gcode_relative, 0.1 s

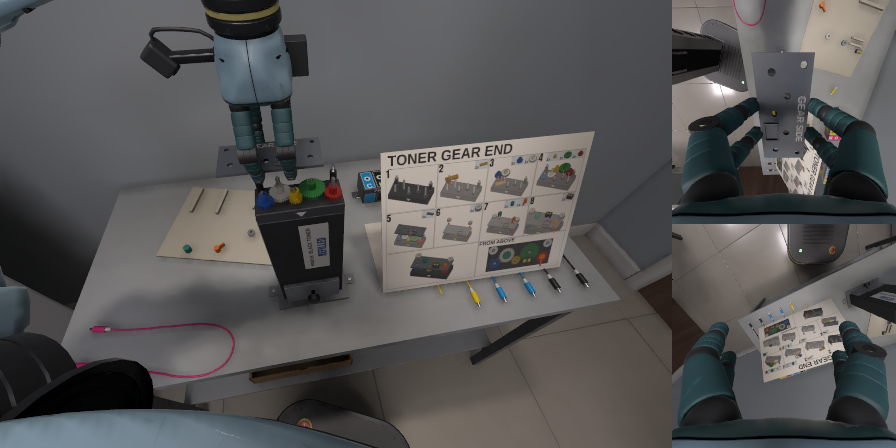R 362 -250 495, 0 0 -100, 0 100 0, 112, tips 19 -66 131, 19 66 131, -19 66 131, -19 -66 131. L 377 162 370, 1 1 -100, 92 39 1, 46, tips 19 30 131, 19 -32 131, -19 -32 131, -19 31 131. Base. Camera 125 18 594, 59 15 -79, 25 -97 0

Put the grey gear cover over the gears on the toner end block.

T1 G91 G1 X0.1 Y-0.5 Z-0.1
T2 G91 G1 X-2.8 Y-6.1 Z-6.5 A0.0 B0.0 C0.0 S31.3
